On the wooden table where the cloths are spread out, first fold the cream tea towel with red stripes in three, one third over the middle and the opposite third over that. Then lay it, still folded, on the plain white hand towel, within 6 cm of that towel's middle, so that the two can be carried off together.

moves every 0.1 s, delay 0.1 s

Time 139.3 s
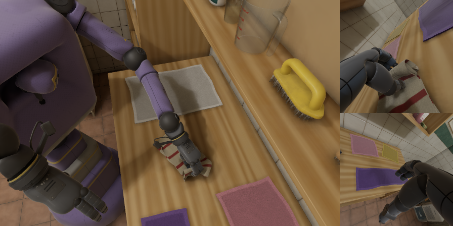C553 R452623283500600500587500451083t517489604i526592607m507592607e369592253 L518699336518597482433526570025t517479606i526439606m507439606e462642424

Lt500502500i500498500m500498500
Li500501500m500501500
hold
L499497501
L500486500502500502500
L501475501504500504500
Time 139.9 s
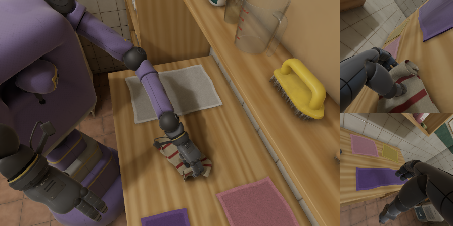C553 R452623283500600500587500451083t517489604i526592607m507592607e369592253 L518699336518597482433525570033t517484605i526436606m507436606e462642424

L497468507506499506500
L490470516507499507500
L484478526507498506500
L479488533506498505500e506493532
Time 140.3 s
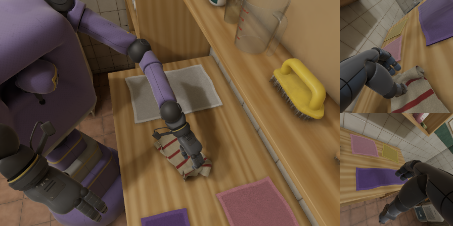C553 R452623283500600500587500451083t517489604i526592607m507592607e369592253 L515687340509599491431513571033t517484605i526436606m507436606e466636428

L476498537504498504500e502497536
L475502537502499503500
L474505536502499503500
L476504535502498503500
